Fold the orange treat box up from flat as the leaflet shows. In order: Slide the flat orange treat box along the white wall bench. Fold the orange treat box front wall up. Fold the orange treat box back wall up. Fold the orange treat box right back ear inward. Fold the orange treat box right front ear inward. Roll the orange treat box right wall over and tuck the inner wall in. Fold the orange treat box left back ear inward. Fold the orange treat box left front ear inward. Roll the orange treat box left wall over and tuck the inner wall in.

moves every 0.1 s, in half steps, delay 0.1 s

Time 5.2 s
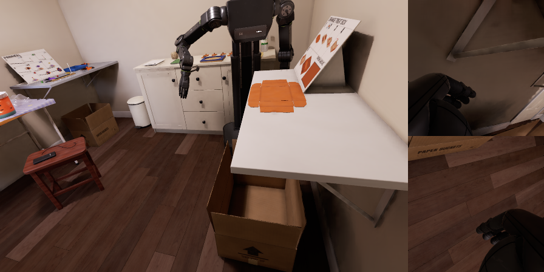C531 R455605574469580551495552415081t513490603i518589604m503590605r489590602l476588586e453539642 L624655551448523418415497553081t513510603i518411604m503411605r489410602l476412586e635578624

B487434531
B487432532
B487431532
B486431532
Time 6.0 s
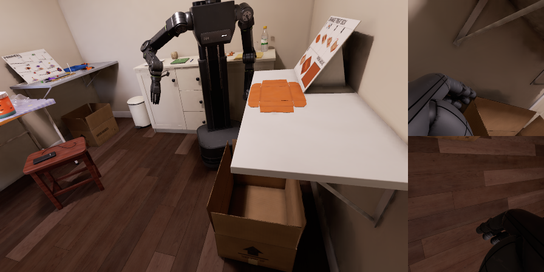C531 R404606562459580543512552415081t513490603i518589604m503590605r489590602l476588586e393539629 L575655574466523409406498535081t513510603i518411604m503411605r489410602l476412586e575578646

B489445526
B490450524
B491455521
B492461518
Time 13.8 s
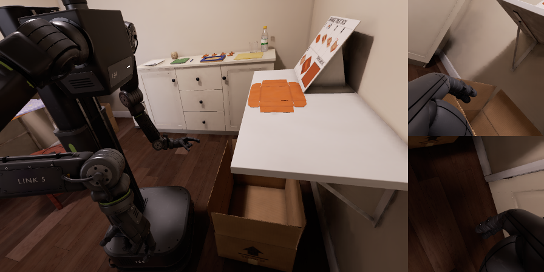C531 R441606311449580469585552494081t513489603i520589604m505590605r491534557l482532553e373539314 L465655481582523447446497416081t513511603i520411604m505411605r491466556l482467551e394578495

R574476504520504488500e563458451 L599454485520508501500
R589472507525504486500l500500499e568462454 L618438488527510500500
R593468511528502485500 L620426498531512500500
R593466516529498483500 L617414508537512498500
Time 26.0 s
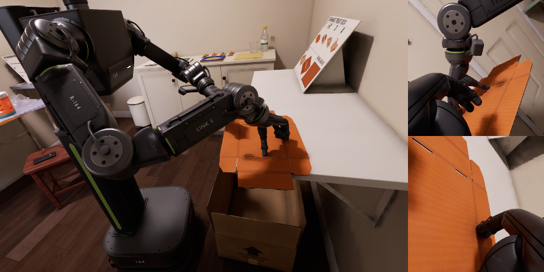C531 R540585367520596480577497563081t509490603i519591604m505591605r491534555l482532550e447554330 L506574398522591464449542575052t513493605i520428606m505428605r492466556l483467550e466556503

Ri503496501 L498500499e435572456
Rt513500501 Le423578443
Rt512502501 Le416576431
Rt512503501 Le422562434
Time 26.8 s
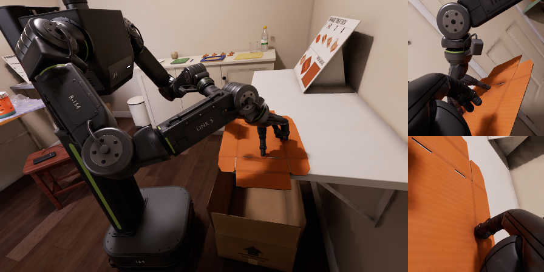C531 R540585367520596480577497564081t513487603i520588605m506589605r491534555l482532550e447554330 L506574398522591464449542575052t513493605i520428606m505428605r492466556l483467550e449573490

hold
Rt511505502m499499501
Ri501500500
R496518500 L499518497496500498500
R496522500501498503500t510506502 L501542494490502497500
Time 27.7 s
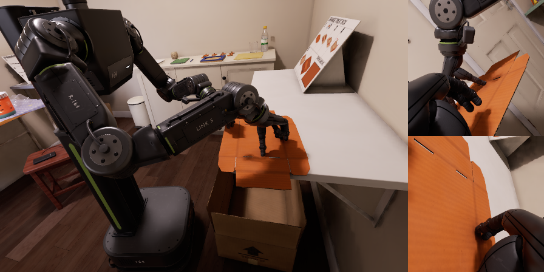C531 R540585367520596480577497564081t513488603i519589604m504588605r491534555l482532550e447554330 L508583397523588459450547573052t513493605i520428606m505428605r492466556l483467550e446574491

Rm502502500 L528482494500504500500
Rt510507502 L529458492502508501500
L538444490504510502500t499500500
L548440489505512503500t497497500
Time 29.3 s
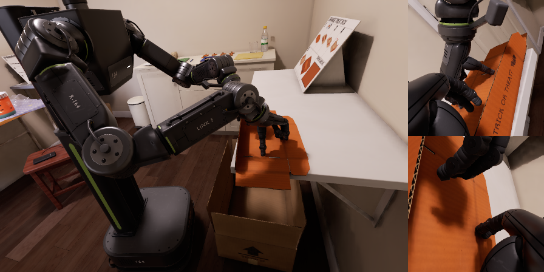C531 R540585367519596480577498564081t513489603i520589604m505590605r491534555l482532550e448554330 L522577394508598484450518585048t509489604i520428606m505428605r492466556l483467550e470557483

Rt508509503 L502538501532498516500t501502500e534460477
Ri503499500 L503528499524498514500t501502500e530462480
R498506499504500502500 L503524499517500511500e521472486
R504484500507504504500i503500499m502500500 L503528499t501502500e513480491
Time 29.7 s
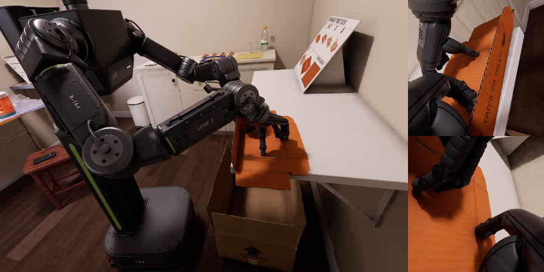C531 R540585367519596480577498564081t513489603i520589604m506590605r491534555l482532550e448554330 L522583395499600501448499585051t511492604i520428606m505428605r492466556l483467550e475551480

R525472504513510502500i503500499 L502524501507500504500t501501500
R550468512518518500500t506507502i502501499m499499500
R581472516521528497500t499500500i499503499m498499500 Lt501500500i499498500m500498501
R605476517525534495500t494494498i498503499 Lt501500500i499498500m500498501
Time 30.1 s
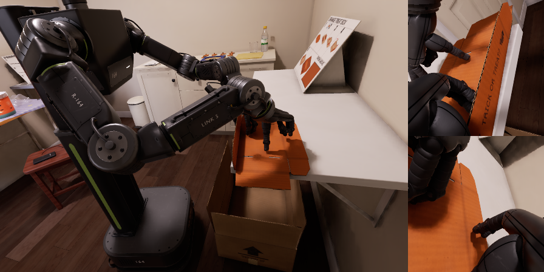C531 R544581368517597485581495559078t521497606i522586605m507590605r491534555l482532550e450553332 L522584394498600503448497585052t512494604i520429605m505429605r492466556l483467550e477548479

R615482516527540491500t493493498i498503499 L500524504i499498500
R612486514528542489500 Lt501500500m500497501
R610492526526542488500t497497499 Li499497501
R613496546527542487500 Lt501499501
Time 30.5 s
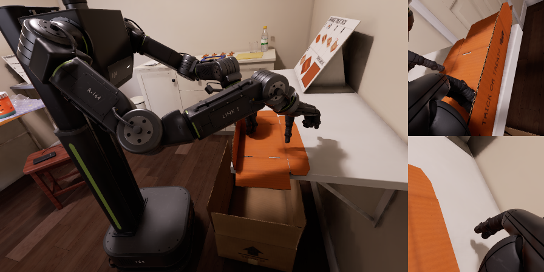C531 R561579370518598496591485539081t514490604i520588605m506590605r491534555l482532550e461551342 L522584394499600502448497586052t513494604i520429605m505429604r492466556l483467550e477548479

R600502555522536487500 Lm500496502
R576508549517526488500 Li499496501
R544518533510516489500 Lt500499500
R518528518 Lm500496502
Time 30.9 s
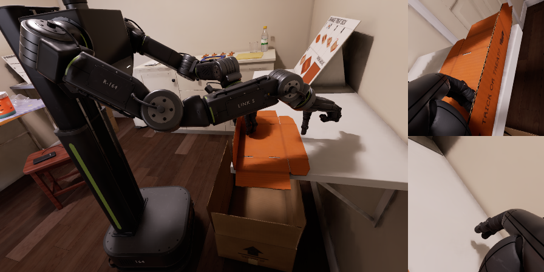C531 R576579378524597504595476520081t513490603i520588605m506590605r491534555l482532550e470546356 L522584395499600502448498586052t513494605i520429605m505429605r492466556l483467550e477548479

R505528507
Lt499499500i499496500
Lm500495502
hold
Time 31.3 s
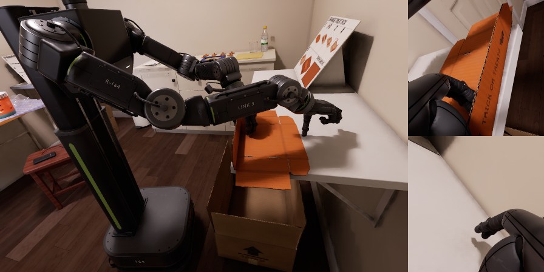C531 R577582380527596505595473517081t512490603i520588605m506590605r491534555l482532550e471546360 L522584395499600502448498586052t513493605i520429606m505429605r492466556l483467550e477548479

hold
R492510498501502498500 Li498496500
R480510499
R476510499500504500500 Lt499500500i498495500
R478512500500502504500t502497499 Lm500495502
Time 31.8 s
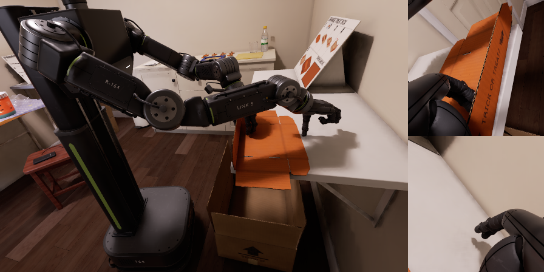C531 R577582380527596505595473517081t511491604i520588605m506590605r491534555l482532550e470547359 L522584395499600502448498586052t513493605i520429605m505429605r492466556l483467550e477548479

R488516501498502513500t503496499
R496522503497500523500t504492498 L501524503t500501499
R501524503495500531500t505489497 Lm500494502
R502524501494500535500t506487496
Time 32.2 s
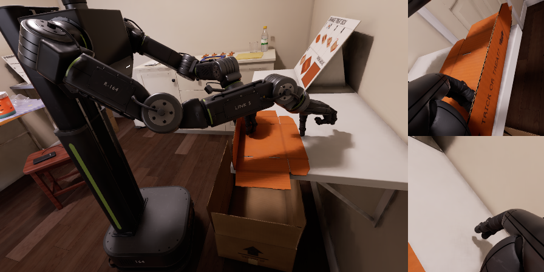C531 R574582380522598503596478516079t509498605i520588605m506590605r491534555l482532550e470547359 L522584395499600502448498586052t512493605i520429605m505428605r492466556l483467550e477548479

R500516500495500531500t507485496
R497504501495500527500t508483495
R493490501t508481494 Li498494500
R488476501499502511500t509479493
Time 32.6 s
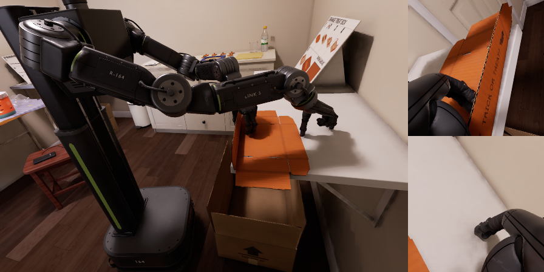C531 R574584380504600501598496517077t509499605i520588605m506590605r491534555l482532550e476538364 L522584394499600502449498586052t513494604i520429605m505429605r492466556l483467550e477548479

R482468504t510477492 Lm500493502
R478468504t511474491 Lt499499501m500492502
R479478505t511472489 Li499493499
Rt512470488
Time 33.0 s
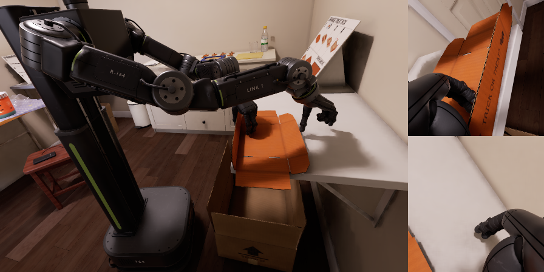C531 R573580380501600500599499517075t509501606i520588605m506590605r491534555l482532550e476538363 L522584394499600502449498586052t513494604i520429606m505429605r492466556l483467550e477548479

Rt513469487 Lm500492502
Rt514469486 Lt500499500
R496502498 Li500497500m499492502
Rt504492495 Lt501499500i500498500
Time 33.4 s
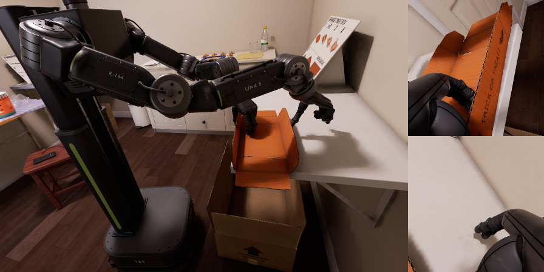C531 R571578381500600500599500517081t517480599i520588605m506590605r491534555l482532550e475539362 L522584395499600502448498586054t512494605i519425605m506429604r492466556l483467550e477548479

Rt501497498 Lt501499500i501499501m499491503
Rt499501501
R492504498499498497500t498504503 Li501500501
R479508496500494491500t498506504 Li501501500
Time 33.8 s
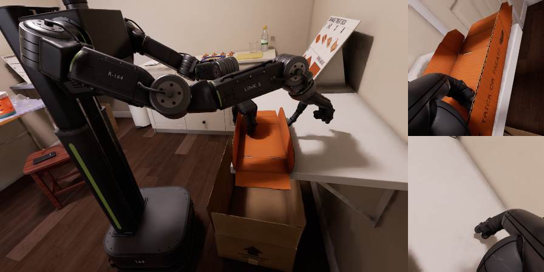C531 R571578381500600500599500516081t520474596i520588605m506590605r491534555l482532550e475539362 L522584395499600502448498586054t513493605i519425605m506428605r492466556l483467550e477548479

R460502491504490484500t497507504
R440486485507486477500t496506502 Li501502500
R423480479507482472500t496504501
R412484474509478469500t497501500 Li502503501m498490503
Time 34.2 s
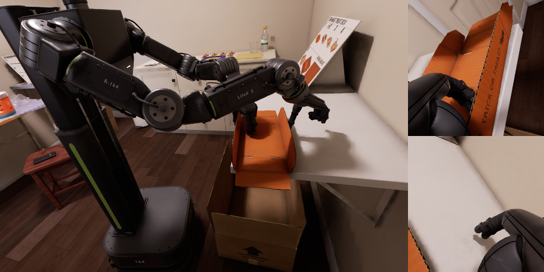C531 R566578380508600501598492520081t516487602i520588605m506590605r491534555l482532550e469547355 L522584395499600502448498586053t513493605i519425605m506429605r492466556l483467550e477548479

R420498477509478469500
R435512483510480471500 Li502504500m498489503
R455518491508484479500t500493498
R476518495506490487500t500492497 Lt499500500i501504500
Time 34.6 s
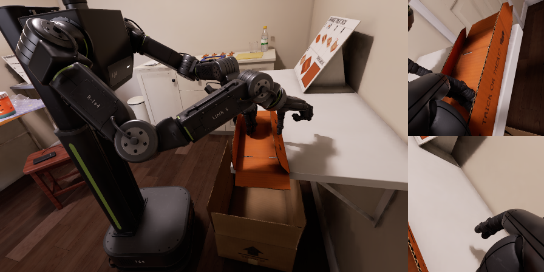C531 R555576377524597507592475530081t512494604i520588605m506590605r491534555l482532550e455558344 L522584394499600502448498585053t513493605i520426606m506429605r492466556l483467550e477548479

R488518496504494493500t500489496 Li500503500
Rt501486495 Lm498489502
R497520496t501483494
R497520496503498499500t501481494 Lm498489502
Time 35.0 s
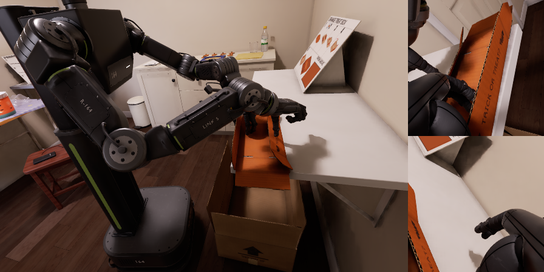C531 R552576377530595511589468534078t512499606i520588605m506590605r491534555l482532550e450559341 L522584395499600502448498586052t512493605i521428605m505428605r492466556l483467550e477548479

Rt501480493
Rt501478492 Li499503500m498488502
Rt502477492
Rt502476491
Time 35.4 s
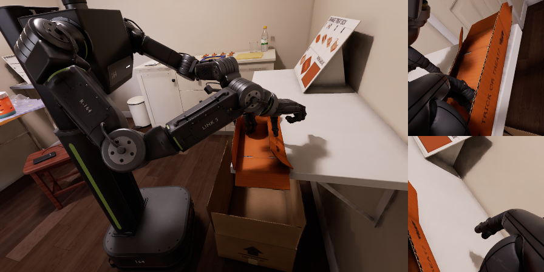C531 R552576377530595512588468534078t512498605i520588605m506590605r491534555l482532550e450559341 L522584395499600502448498586053t512493605i521428605m505428605r492466556l483467550e477548479

Rt502475491 Lm499488502
Rt503474490 Lt500500499i499503500
Rt503473489
Rt503472488
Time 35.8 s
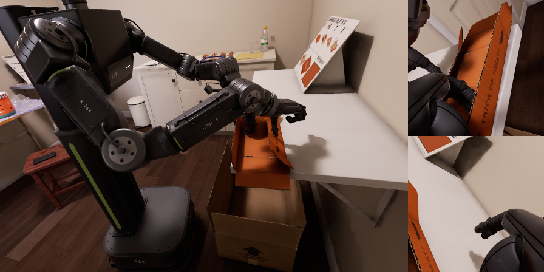C531 R552576377530595512588468534079t512497605i520588605m506590605r491534555l482532550e450559341 L522584395499600502448498586052t512493604i521428605m505428605r492466556l483467550e477548479

Rt503471488
Rt503471487
Rt503470486 Li498503500
Rt503470486 Lt500500501
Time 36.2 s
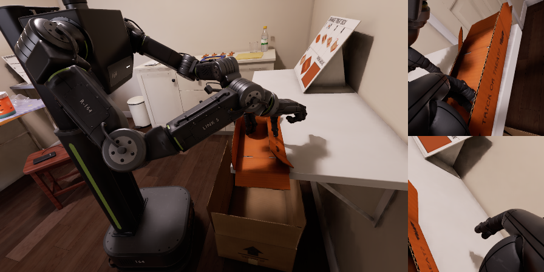C531 R552576377530595512588468534080t512496605i520588605m506590605r491534555l482532550e450559341 L522584395499600502448498586052t512493604i521428605m505428605r492466556l483467550e477548479

R495518497501498498500t503470485 Lm499487502
R493518496t503470485 Lm499487503
R494518495501498498500t504470484
R494518495501498498500t504470484
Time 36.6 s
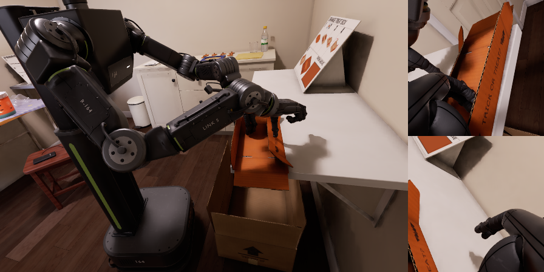C531 R552576377531594512588467535081t512494605i520588605m506590605r491534555l482532550e450560340 L522584395499600502449498586053t512494604i519429605m505428605r492466556l483467550e477548479

Rt504469484
R504506493500498504500t505470484 Li500501500
R519488489497500510500t505471484 Lm498486502
R540480473494500517500 Li500500501
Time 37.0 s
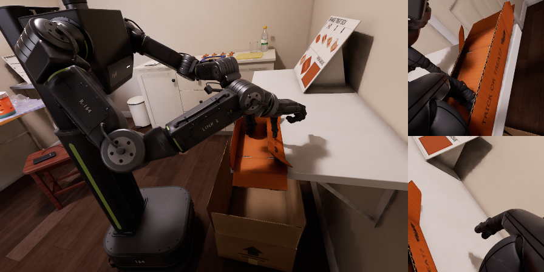C531 R552576377531594512587467536081t511490603i520588605m506590605r491534555l482532550e450559340 L522584395499600502449498586052t512494605i519430605m506428605r492466556l483467550e477548479

R557486448491500522500
R560502416489500526500t502488492 Li501499500
R547524389487500529500t499493495 Li501499500m498486502
R522540372486500531500t498496498 Li501498500m498486502
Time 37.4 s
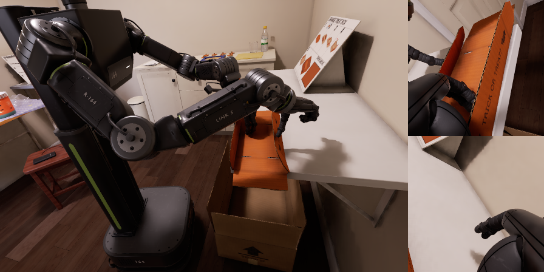C531 R558574372522597509590476537081t517474596i520588605m506590605r491534555l482532550e459552341 L522584395499600502448498586052t513494605i519430606m505428605r492466556l483467550e477548479

R496550366486502531500t496506504
R476546387488502528500t496514508 Li501497500
R463538427490502524500t497513506 Li502497500
R454524466493500519500t499510504 Lm497485502
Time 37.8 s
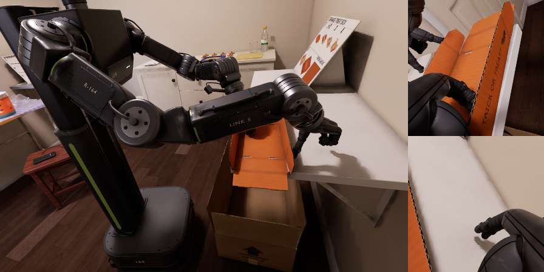C531 R559581350504600502592496538081t514479599i520588605m506590605r491534555l482532550e464544339 L522584395499600502448498586052t513494605i519430605m506428605r492466556l483467550e477548479

R449510494495500509500 Lt501499500
R441496524502500496500 Li501497500
R431486557507500481500
R442478587513500471500e421552467 Lt500499500
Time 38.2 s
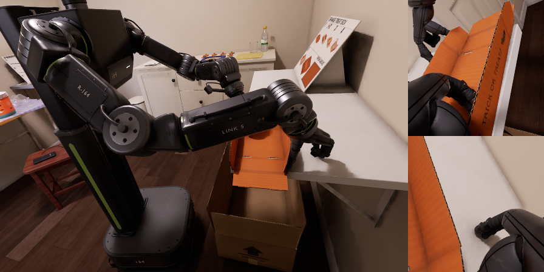C531 R552583346497600499593503538081t513489603i520588605m506590605r491534555l482532550e458546334 L522584394499600502448498586053t513493605i521428605m505428605r492466556l483467550e477548479

R473472612515500465500e446548495
R516476611519498462500
R558486594519498462500 Lt499500500i500498500
R569496564517500466500
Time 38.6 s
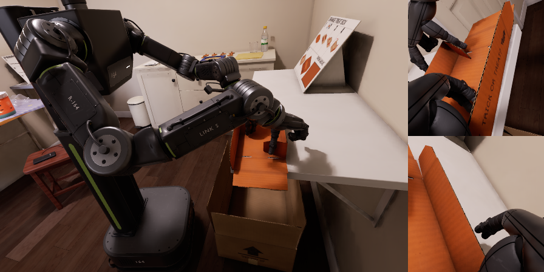C531 R546579362515599505591484537081t513489603i520588605m506590605r491534555l482532550e449554332 L522584394499600502448497586053t513493605i521427605m505428605r492466556l483467550e477548479

R554500534514500473500 Li499499500
R514502507
R466500487503500495500 Lm498485502
R434502471497500505500
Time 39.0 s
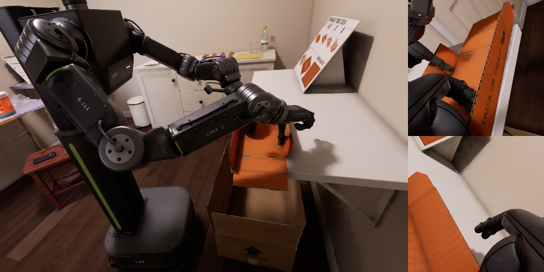C531 R555578370530594513587467536081t513489603i520588605m506590605r491534555l482532550e451557337 L522584394499600502449498586053t513493605i520427605m505428605r492466556l483467550e477548479

R421508458493500514500 Li499500501
R429502460494498517500
R447484471495494515500
R452460480495486511500t500508501i500496501m500494500 Li499501500
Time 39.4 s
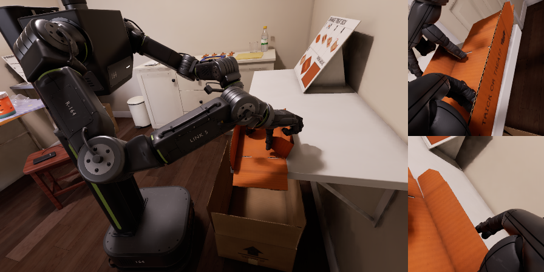C531 R544578365527596510589471536081t513489603i520588605m506590605r491534555l482532550e443558330 L522584394499600502448498586053t513493605i520427606m505428605r492466556l483467550e477548479

R437444482491480504500t500513501i500499500m500488500
R422442476486478502500t500513501m500488500
R413454472482476500500i500504499m500494500 Lm499485502
R413472468479478501500t500505500m500495500
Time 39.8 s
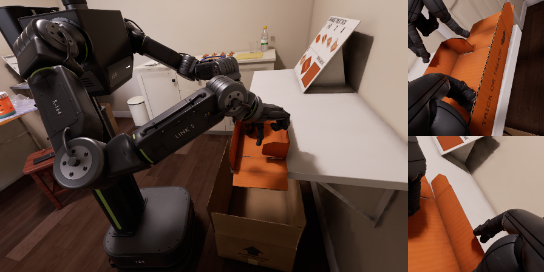C531 R534571361523597508586476545070t513499604i520584606m506579605r491534555l482532550e437554323 L522584394499600502449498586053t513493605i520427606m505428605r492466556l483467550e477549479

R415486464479478501500t499509499i500482500m500489500
R405498457478478500500t499502498i500485500m500495500 Li499502500
R388504450479480501500t500498499i500491499m499500500 Li499502499
R379508448480482499500t500496500i500502499m500504500e379408430
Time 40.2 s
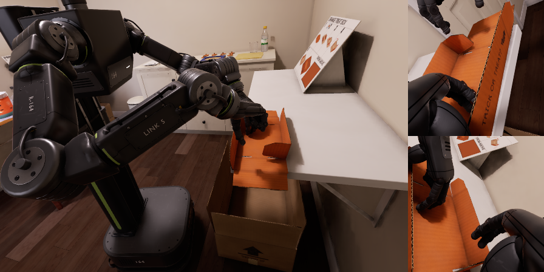C531 R519567356523597499580481557050t512508605i520572606m506570605r491534555l482532550e426547313 L522584394499600502448498586053t513493605i520427606m505428605r492466556l483467550e477549479

R382512450482484500500e381396438
R403528462485488499500e400416459 Lt499501499i501500500
R432554475489492499500 Li501499500m499484501
R465574485492494498500
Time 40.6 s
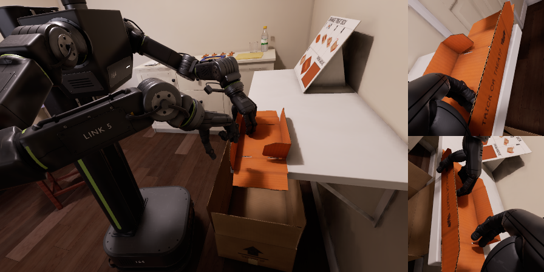C531 R501569347525596492575486565057t512504605i520574605m505574605r491534555l482532550e407533303 L522584394499600503448498586052t513493604i519429605m505428605r492466556l483467550e477549479

R491580487 Lt499500500
R524566488497494501500 Li500499501m500485502
R557542489499492502500
R588520504505488507500 Lt500499501
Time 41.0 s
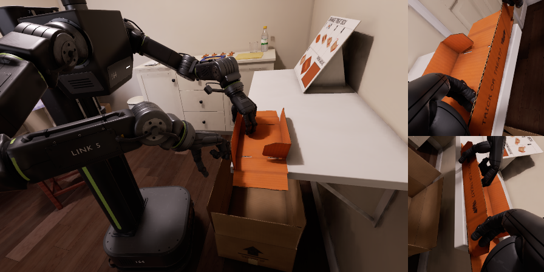C531 R497580345526596489573487567057t512504605i520574605m506574605r491534555l482532550e403534303 L522584395499600503448497586053t512494604i520429605m505427605r492466556l483467550e477549479

R606504529512482513500
R599494566519478521500 L504524502504500504500t501500500
R573490600523474525500m499500500 Lt501500500
R535490609523474525500 Li500498500
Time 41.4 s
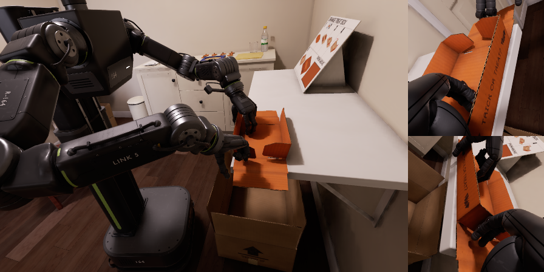C531 R511582347521598496568488572057t512504605i520574605m506574605r491534555l482532550e418543308 L522584395499600502448498586053t512494605i520429606m505428605r492466556l483467550e477549479

R498492593517478520500
R483486561512484513500 Lm499485502
R487470529507490504500 Lt500499500
R502452496505490494500 Li499497500
